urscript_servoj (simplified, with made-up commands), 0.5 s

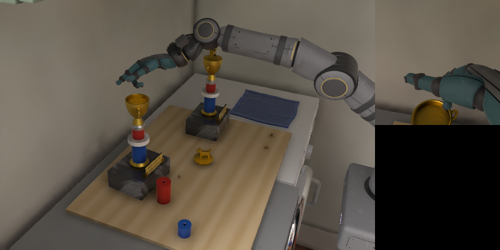R joints -16 49 -21 39 49 48 17, 707 195 287, 12 69 -71, 98 -17 0, 18, tips 60 40 93, 15 100 99, 4 42 82. Torso joints 535. Base. Camera 281 936 702, 31 -80 -52, -92 -39 4
servoj([-0.2761, 0.8490, -0.3594, 0.6745, 0.8571, 0.8377, 0.2911])
rq_move(197)
set_thumb([0.060, 0.040, 0.093])
set_index([0.015, 0.100, 0.099])
set_middle([0.004, 0.042, 0.082])
set_torso([0.535])
set_base([0.000, 0.000, 0.0000])

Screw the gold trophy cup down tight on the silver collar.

servoj([-0.2775, 0.8453, -0.3561, 0.6898, 0.8599, 0.8286, 0.2816])
rq_move(72)
set_thumb([0.013, -0.006, 0.103])
set_index([0.013, 0.087, 0.104])
set_middle([0.005, 0.036, 0.063])
